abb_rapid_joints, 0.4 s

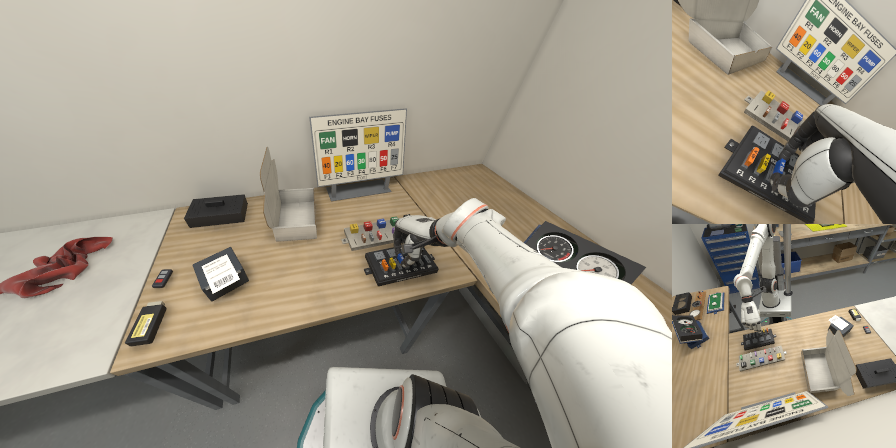R joints 18 -22 139 23 41 -66, 454 -32 89, -1 1 -100, 97 25 0, 8, tips 22 49 176, 22 93 178, 9 64 89, -15 60 80, -31 59 72. Torso joints 430. Base. Camera 22 159 641, 72 2 -69, 3 -100 0
MoveAbsJ [18.0,-22.4,139.4,23.3,41.5,-66.2], vmax, fine, tool0;
g_MoveTo 8.3;
Set_thumb [21.6,48.8,176.0];
Set_index [21.9,92.7,177.6];
Set_middle [9.2,64.0,89.0];
Set_ring [-14.6,60.3,79.8];
Set_little [-31.2,59.4,72.0];
Set_torso [430.1];
Set_base [0.0,0.0,0.0];

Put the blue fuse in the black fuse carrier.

MoveAbsJ [17.2,-22.5,140.6,23.6,38.7,-64.4], vmax, fine, tool0;
g_MoveTo 0.0;
Set_thumb [23.7,74.3,166.7];
Set_index [25.9,66.6,168.6];
Set_middle [9.2,64.1,89.0];
Set_ring [-14.1,59.9,80.3];
Set_little [-30.6,59.3,71.8];
